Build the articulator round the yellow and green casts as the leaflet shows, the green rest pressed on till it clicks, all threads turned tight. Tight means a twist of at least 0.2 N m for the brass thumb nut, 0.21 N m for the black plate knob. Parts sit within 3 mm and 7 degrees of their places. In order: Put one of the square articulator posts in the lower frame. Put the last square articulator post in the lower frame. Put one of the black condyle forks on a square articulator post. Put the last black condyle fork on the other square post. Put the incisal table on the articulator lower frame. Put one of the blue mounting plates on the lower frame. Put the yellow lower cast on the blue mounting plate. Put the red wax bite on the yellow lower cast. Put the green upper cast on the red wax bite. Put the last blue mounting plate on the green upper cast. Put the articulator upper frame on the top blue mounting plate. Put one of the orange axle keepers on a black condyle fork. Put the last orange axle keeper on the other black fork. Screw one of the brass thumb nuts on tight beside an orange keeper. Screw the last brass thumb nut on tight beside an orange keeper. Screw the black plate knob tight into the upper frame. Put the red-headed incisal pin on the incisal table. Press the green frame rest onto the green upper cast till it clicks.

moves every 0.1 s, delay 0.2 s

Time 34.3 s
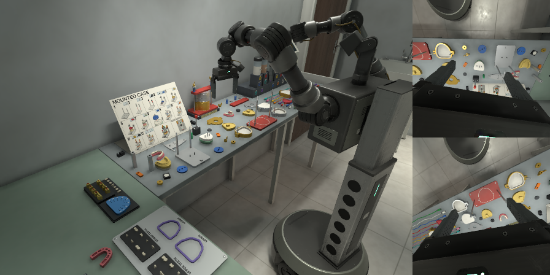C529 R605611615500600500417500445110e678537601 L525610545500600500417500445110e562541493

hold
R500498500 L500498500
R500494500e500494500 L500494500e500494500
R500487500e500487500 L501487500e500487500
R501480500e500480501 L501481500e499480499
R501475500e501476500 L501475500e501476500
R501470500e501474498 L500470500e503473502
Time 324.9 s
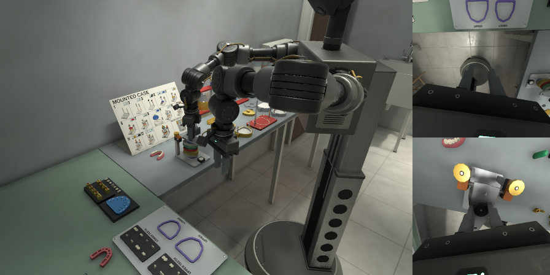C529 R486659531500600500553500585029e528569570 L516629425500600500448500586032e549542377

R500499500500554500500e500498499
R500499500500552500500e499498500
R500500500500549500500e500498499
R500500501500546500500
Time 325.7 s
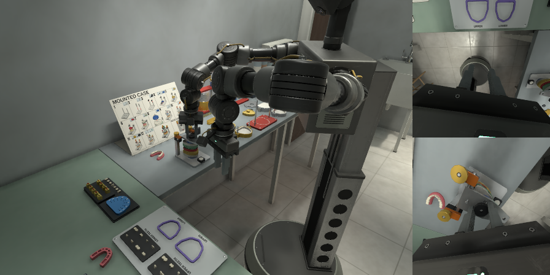C529 R486659531500600500596500474029e528569570 L516629425500600500448500585032e549542377

R500500500500523500500
hold
hold
hold
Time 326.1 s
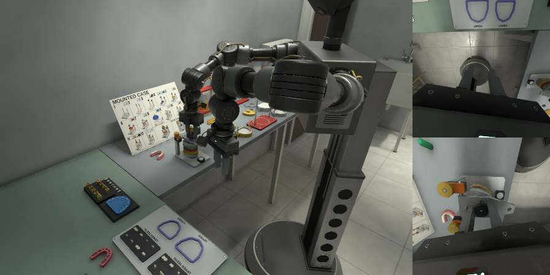C529 R487659531500600500586500450029e528569570 L516629425500600500448500585032e549542377

R499499500500501500510
R499499500500501500508
hold
hold
hold
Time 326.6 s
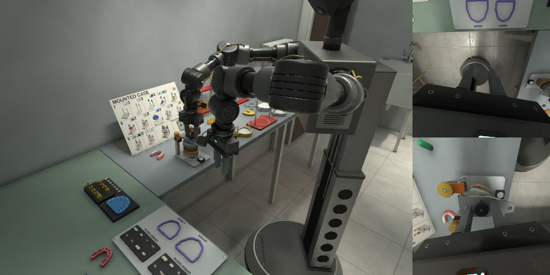C529 R486659531500600500586500449037e528569570 L516629425500600500448500586032e549542377

hold
R501492501
R501483503500501500500e501482504
R501472514500503500500e502472517
R502468528500505500497e503470528
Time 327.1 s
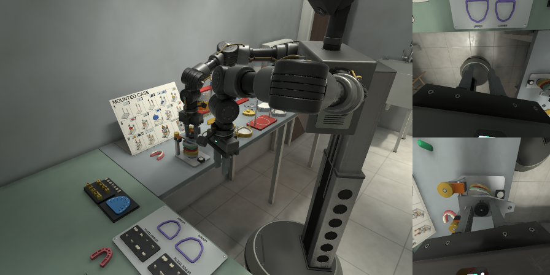C529 R486657531500600500586500449037e528567571 L516629425500600500448500585032e549542377

R503476549500509500500e505478547
R504490565500512500500e507490557
R504502577500515500500e511498565
R504504579499515500500e514501563
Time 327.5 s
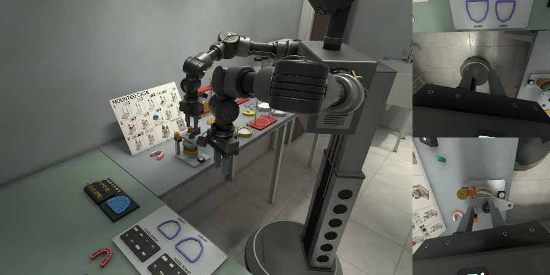C529 R487647543500600500581501442034e530558586 L516629425500600500448500585032e549542377

R504505578500515500500e517502558
R505505576500514499500e520503555
R505506568500513500500e518505544
R504508559500511500500e517506537
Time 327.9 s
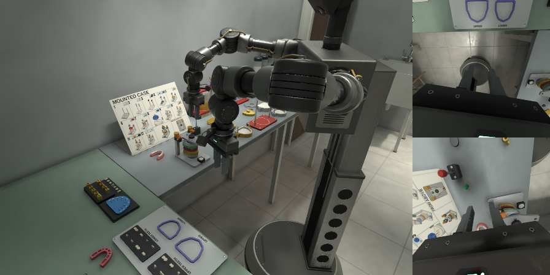C529 R488649573500600500568500427034e536559609 L516629425500600500448500586032e549542377

R503513541500508500500e510509522
R501514523
R500510508500502500500
R500505502
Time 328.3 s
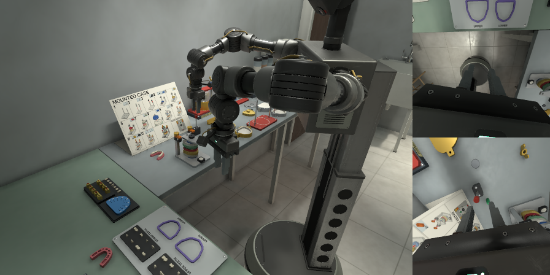C529 R490653593500600499558499419034e540562619 L516629425500600500448500585032e549542377

hold
hold
hold
hold
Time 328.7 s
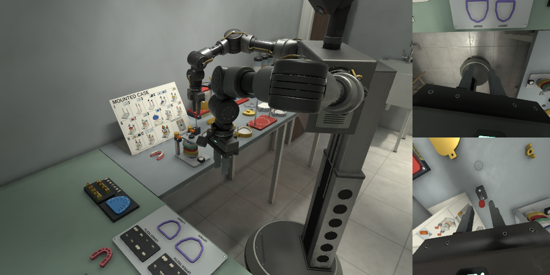C529 R490655594500600499557500418034e541562620 L516629425500600500448500585032e549542377

hold
R499508499
R499516498501500500500
R499521499
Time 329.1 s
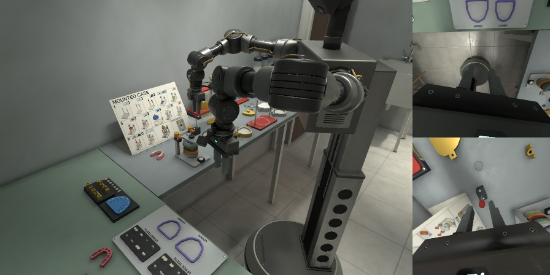C529 R490655594500600499557500418034e540563620 L516629425500600500448500586032e549542377

R499517499
R500510500
hold
R500500500
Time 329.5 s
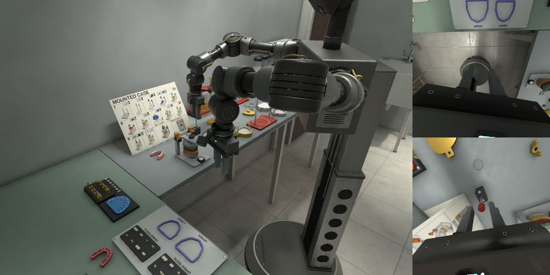C529 R489662593500600500557500418034e539567618 L516629425500600500448500586032e549542377

R500500500500500500466
hold
hold
hold
